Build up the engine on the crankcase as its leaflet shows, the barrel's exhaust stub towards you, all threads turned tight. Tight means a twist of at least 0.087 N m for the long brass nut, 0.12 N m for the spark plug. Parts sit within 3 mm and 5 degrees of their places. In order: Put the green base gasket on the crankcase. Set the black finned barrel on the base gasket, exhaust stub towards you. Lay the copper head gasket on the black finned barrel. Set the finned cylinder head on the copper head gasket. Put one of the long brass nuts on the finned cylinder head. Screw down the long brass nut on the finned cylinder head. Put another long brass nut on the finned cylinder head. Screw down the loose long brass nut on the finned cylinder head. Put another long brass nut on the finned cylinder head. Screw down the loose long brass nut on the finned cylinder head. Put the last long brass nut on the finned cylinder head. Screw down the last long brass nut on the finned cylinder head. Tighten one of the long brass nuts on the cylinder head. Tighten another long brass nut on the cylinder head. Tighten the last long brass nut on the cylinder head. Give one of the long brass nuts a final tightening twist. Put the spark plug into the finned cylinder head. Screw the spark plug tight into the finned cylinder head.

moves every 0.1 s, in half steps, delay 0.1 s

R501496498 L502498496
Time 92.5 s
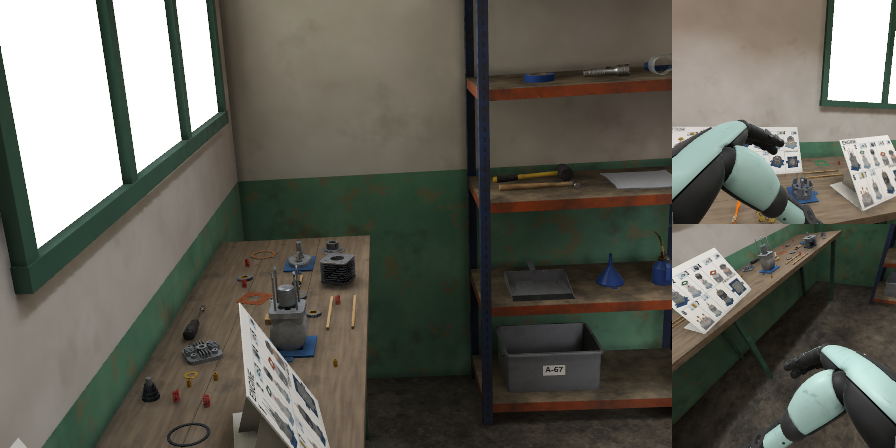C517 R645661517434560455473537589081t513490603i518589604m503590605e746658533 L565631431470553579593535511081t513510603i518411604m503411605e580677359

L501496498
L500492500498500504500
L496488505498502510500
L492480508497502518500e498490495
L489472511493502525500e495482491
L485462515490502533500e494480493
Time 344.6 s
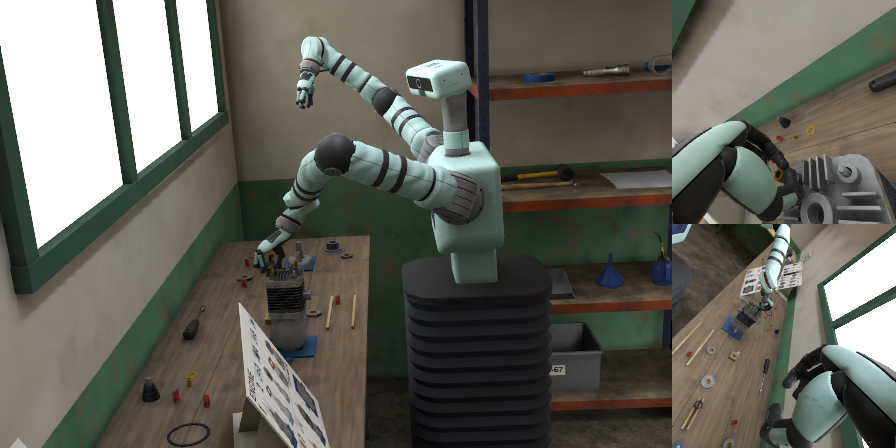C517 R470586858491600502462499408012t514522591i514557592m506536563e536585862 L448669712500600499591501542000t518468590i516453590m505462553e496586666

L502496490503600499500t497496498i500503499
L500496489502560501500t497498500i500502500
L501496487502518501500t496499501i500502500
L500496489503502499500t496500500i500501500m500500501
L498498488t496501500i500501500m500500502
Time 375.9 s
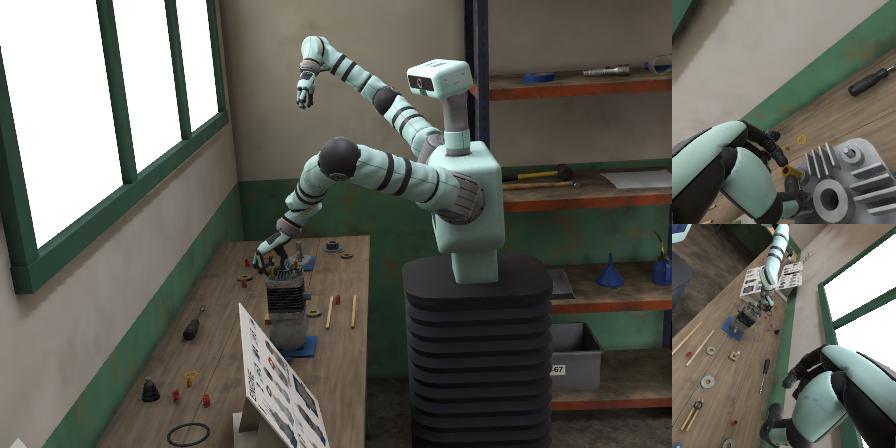C517 R471586857491600503462499408012t514522591i514557592m506536563e536585862 L448669710500600501591500540008t516476590i515447592m505463553e498586659

L504496502500402500500m500501506
L504498502500402500500t499500500m500500505
L504498500500402500500t500498500
L503498497500402500500
L503498499498402499500
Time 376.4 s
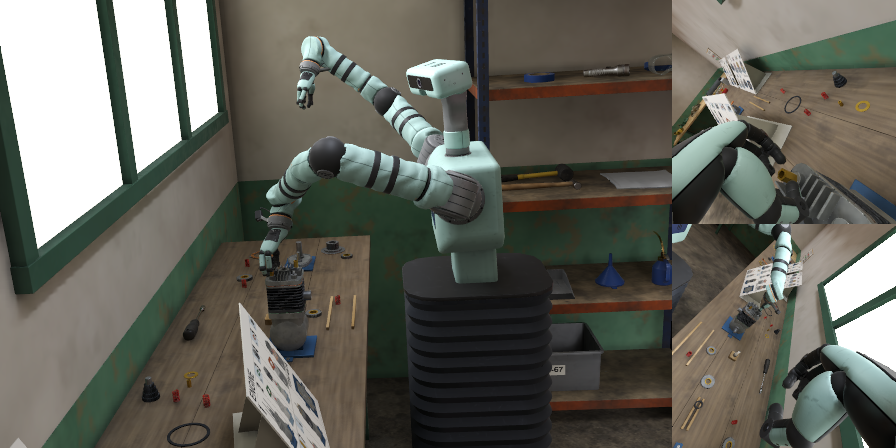C517 R470586858491600503462499408012t514522591i514557592m506536563e536585863 L448668711500600501521499598013t514479591i515443592m505464561e492589678

L502498501498404499500m500500501
L502498501500406500500
L503498499500404500500
L502498496499404502500t500498500i500503500
L502498496499404502500t500495500i500505500
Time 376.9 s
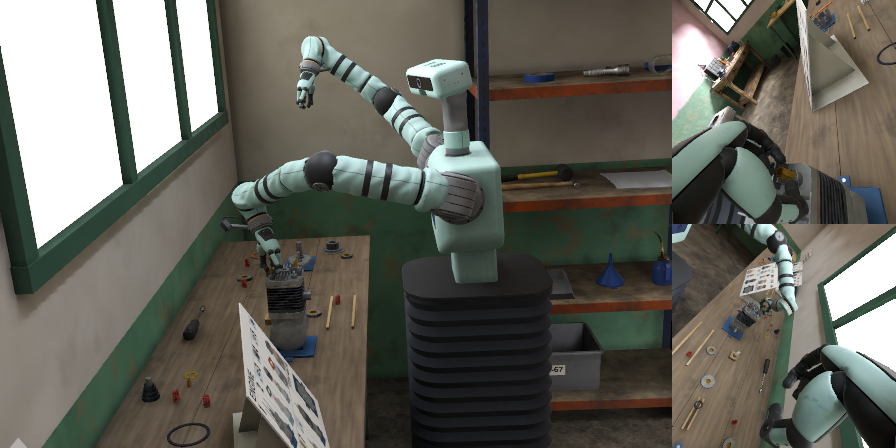C517 R470586858491600502462499408012t514522591i514557592m506536563e536585863 L448668712500600500433500574012t514478590i515443592m505464562e488599688

L502498496500404500500i500505500
L503498499502404501500i500505500
L503500497502412501500i500505500
L503500497501446498500t500499500i500501499
L502500496500482500500t500498500
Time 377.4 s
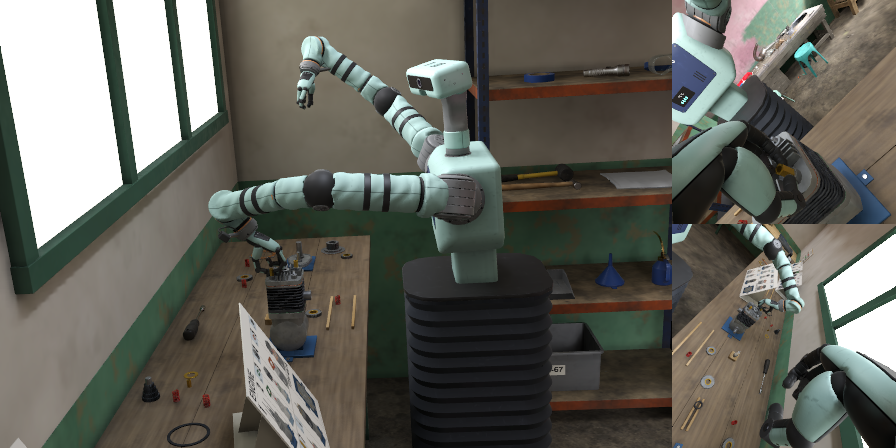C517 R471586858491600503462499408012t514522591i514557592m506536563e536585863 L448669711500600499400500497004t514473591i515448593m505464562e486609681

Lt500498500
L503500499502506501500t500497500
L503500499500534500500t500497500
L503498497500564500500t500496500
L505498498500576500500
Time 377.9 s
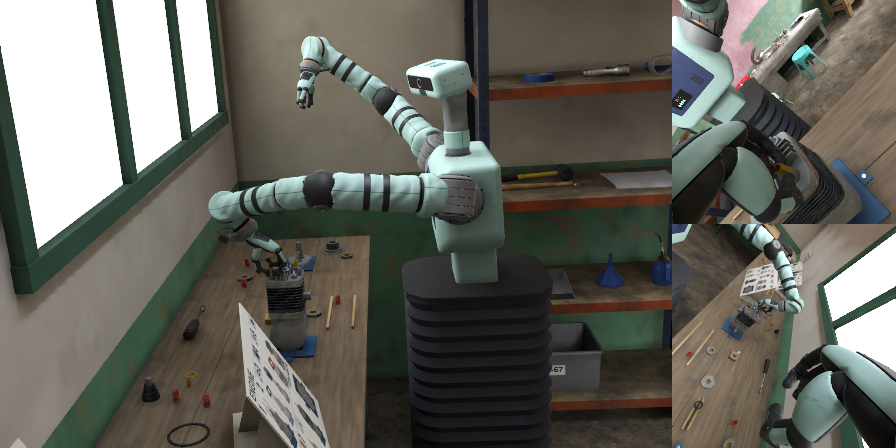C517 R470586858491600502462499408012t514522591i514557592m506536563e536585863 L448669711500600499401500510002t515470591i515447592m505464563e486609682

L505498498500576500500t500497500i500501500
L505496498500554500500t500502500
L505496498500530500500t501494496i501507497m500500499
L505496498500520500500t502487491i503514492m500500497
L503496497499518502500t503481486i504518488
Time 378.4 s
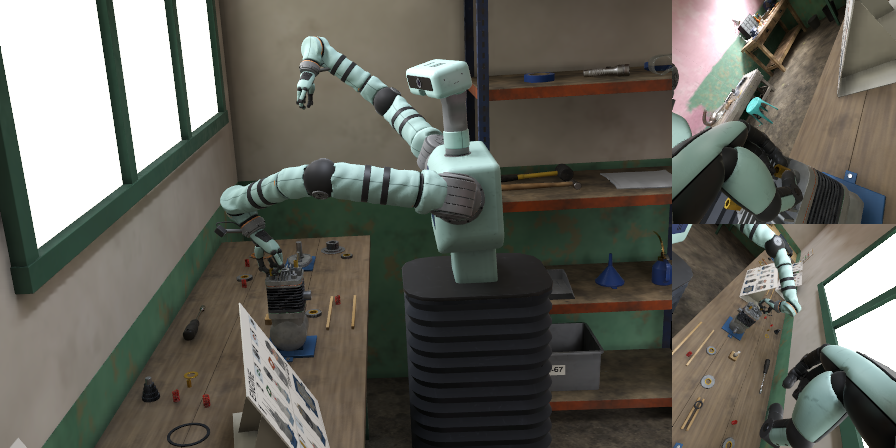C517 R470586858491600502462499408012t514522591i514557592m506536563e536585863 L448669712500600500418500557000t515469591i515449591m505464562e487603688

L503496497499516502500t502484489i503514491m500500497
L503496497500516500500t501488493i502511494m500500497
L503496497500516500500t500491495i501508496
L504496495500516500500m500500497
L504496495500516500500
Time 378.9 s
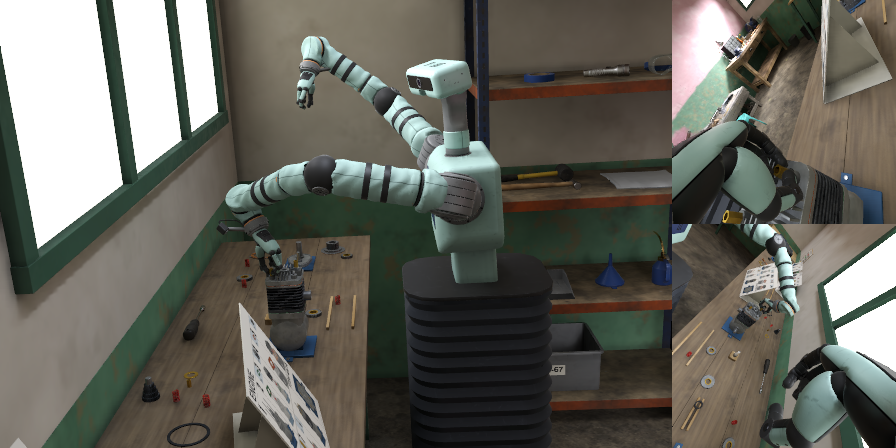C517 R470586858491600502462499408012t514522591i514557592m506536563e536585863 L448669712500600500428500569000t516468591i515450591m505464558e488601689

L505496498500518500500t500489494i502509495m500500497
L505496498500518500500t501487492i502511494
L505496498500516500500t500489494i502509495m500500498e499504497
L506498496500516500500t500487492i502511494m500499498
L506498496502514501500t501485490i503513492
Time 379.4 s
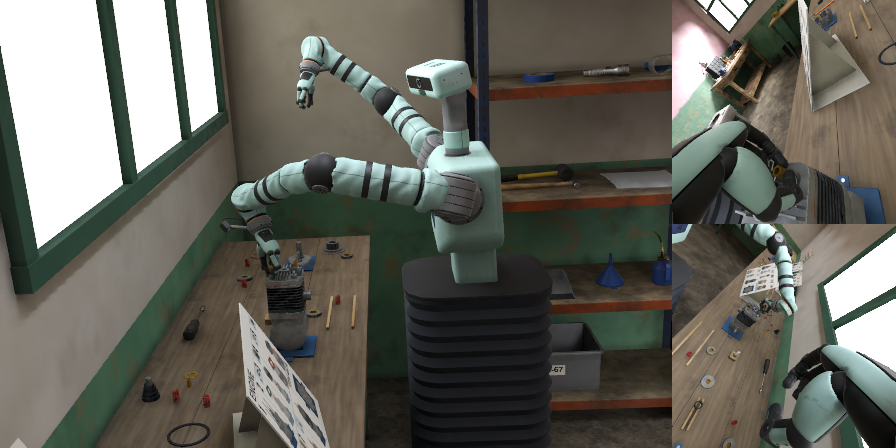C517 R470586858491600502462499408012t514522591i514557592m506536563e536585863 L448669711500600499440501580000t516469591i515450591m505464554e488600688

L506498496502510501500t501483489i503514491
Lt501482487i503516489
Lt501480485i504517488
hold
hold
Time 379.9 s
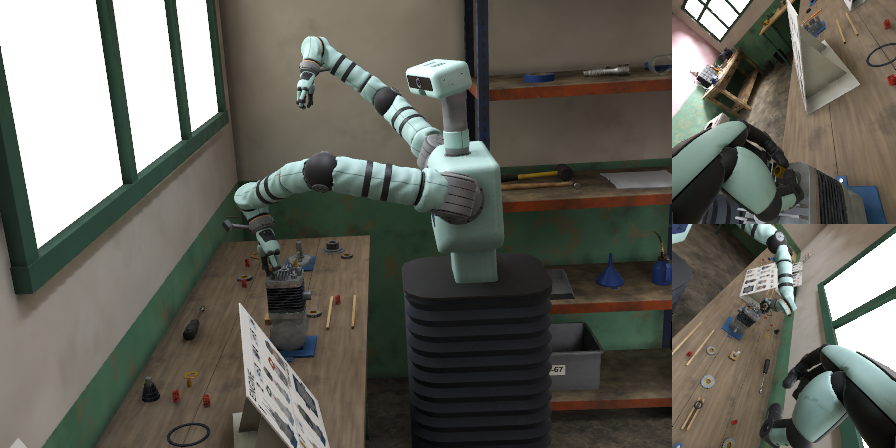C517 R470586858491600502462499408012t514522591i514557592m506536563e536585863 L448669712499600500445500584000t516469591i516450591m505463553e488599687

hold
L508496497500504500500
L508496497500532500500
L508496497500562500500
L507496494500574500500
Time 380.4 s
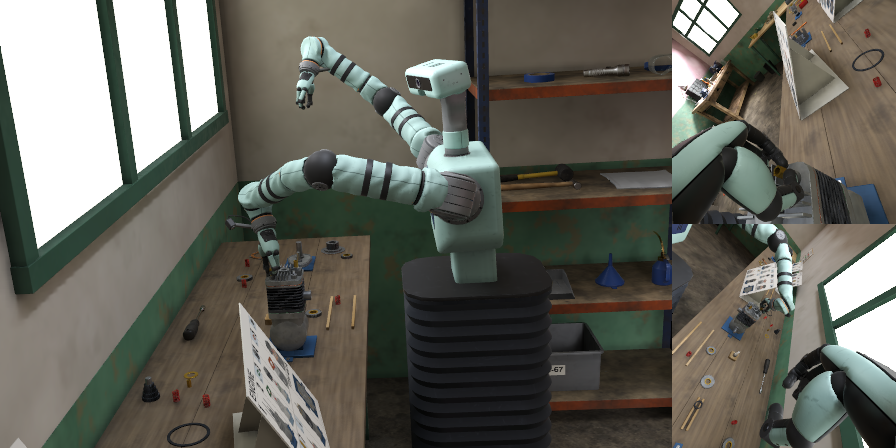C517 R470586858491600502462499408012t514522591i514557592m506536563e536585863 L448669712500600500461500592000t517468591i515450591m505463553e488598686

L507496494500572500500
L507496494500550500500
L505496493500528500500
L505496493500518500500
L505496493500516500500
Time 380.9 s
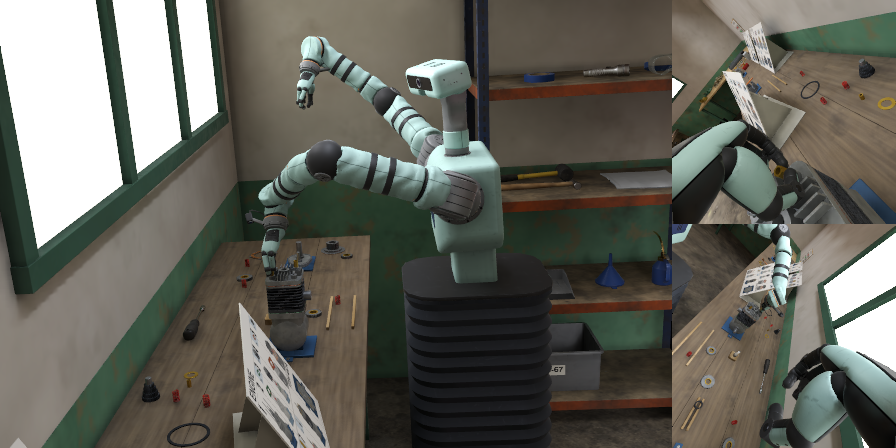C517 R470586858491600502462499408012t514522591i514557592m506536563e536585863 L448669712499600500509500600000t518468591i515451591m505463553e491592682

L505496493500516500500
L505496493500516500500
L505496493500516500500
L505496493500516500500
L505496493500516500500
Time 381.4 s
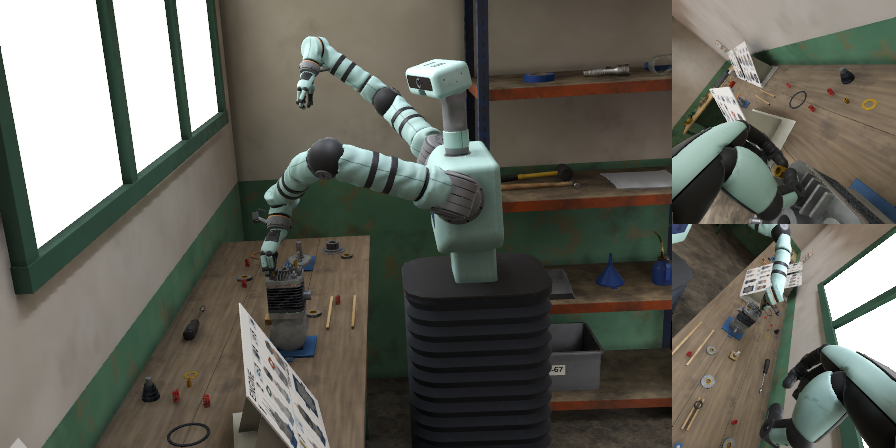C517 R470586858491600502462499408012t514522591i514557592m506536563e536585863 L448669712500600500525500597000t518468591i515451591m505463553e491590680

L505496493502516501500
L505496493502516501500
L505496493500516500500
L503496493500516500500
L503496493500514500500
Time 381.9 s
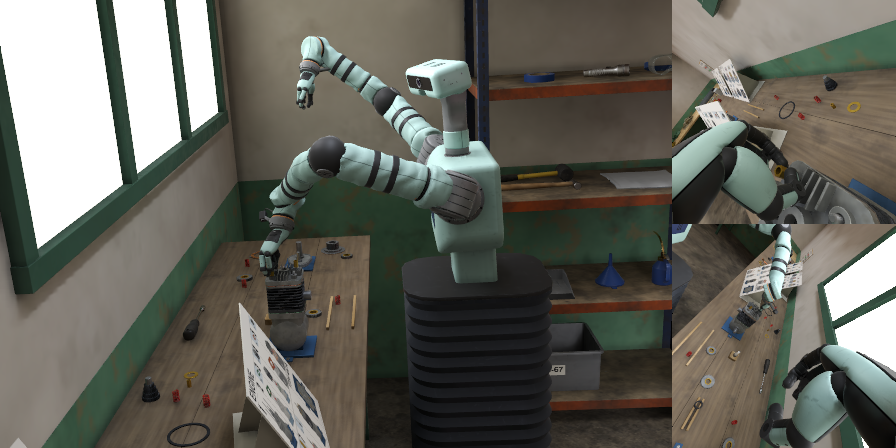C517 R470586858491600502462499408012t514522591i514557592m506536563e536585863 L449669712500600500540500592000t519468591i515451591m505463553e492589678

L503496493500508500500
hold
Lt497481486
hold
L503496493502500501500
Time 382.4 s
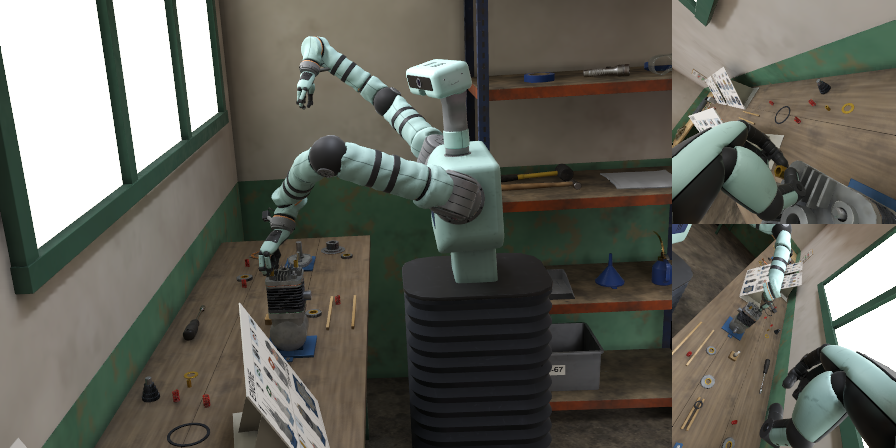C517 R470586858491600502462499408012t514522591i514557592m506536563e536585863 L449669712500600500545500589000t519468591i515451591m505463553e492588677

L504496491502504501500
L507496490500506500500
L507496490500506500500
L504496491500506500500
L504496491499506502500
